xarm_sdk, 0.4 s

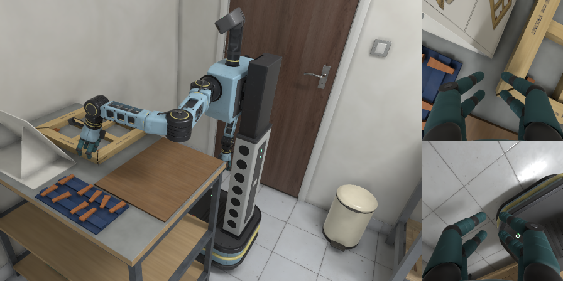R 150 -280 373, 0 0 -100, -83 56 0, 20, tips 19 -18 131, 19 18 131, -19 18 131, -19 -18 131. L 354 610 921, 30 10 -95, 41 -91 4, 27, tips 19 21 131, 19 -22 131, -19 -21 131, -19 21 131. Base. Camera -519 1255 1634, 39 -75 -53, -86 -50 8
right.set_servo_cartesian([149.6, -280.5, 373.1, 179.8, -0.1, -124.0])
right.set_gripper_position(150)
right.move_thumb(18.6, -17.9, 131.3)
right.move_index(18.6, 18.0, 131.3)
right.move_middle(-18.6, 18.0, 131.3)
right.move_ring(-18.6, -18.0, 131.3)
left.set_servo_cartesian([354.1, 610.2, 921.1, 177.8, -18.1, 24.9])
left.set_gripper_position(204)
left.move_thumb(18.6, 21.5, 131.1)
left.move_index(18.6, -21.6, 131.2)
left.move_middle(-18.6, -21.4, 130.9)
left.move_ring(-18.6, 21.4, 131.4)
base.move(0.0, 0.0, 0.0)

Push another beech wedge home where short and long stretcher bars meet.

right.set_servo_cartesian([149.6, -280.7, 373.0, 179.8, -0.1, -124.0])
right.set_gripper_position(151)
right.move_thumb(18.6, -18.0, 131.3)
right.move_index(18.6, 18.0, 131.5)
right.move_middle(-18.6, 18.0, 131.5)
right.move_ring(-18.6, -18.0, 131.5)
left.set_servo_cartesian([278.4, 694.3, 920.8, 178.9, -18.0, 47.7])
left.set_gripper_position(202)
left.move_index(18.6, -20.9, 131.1)
left.move_middle(-18.6, -21.5, 130.8)
left.move_ring(-18.6, 21.3, 131.4)
base.move(-0.1, -0.1, 0.0)
